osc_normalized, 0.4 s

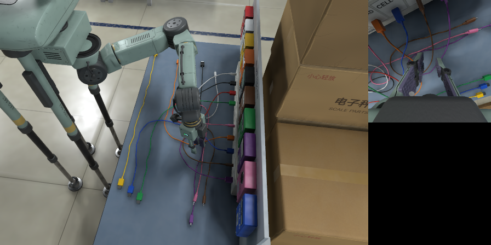R 672 -225 108, 15 -7 -99, -40 -92 1, 28. Base. Camera 693 -717 975, -8 56 -82, 99 14 0

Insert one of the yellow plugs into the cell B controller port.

[-0.442, -0.196, -0.032, -0.001, -0.007, -0.442, 0.53, 0.000, 0.000, 0.000]
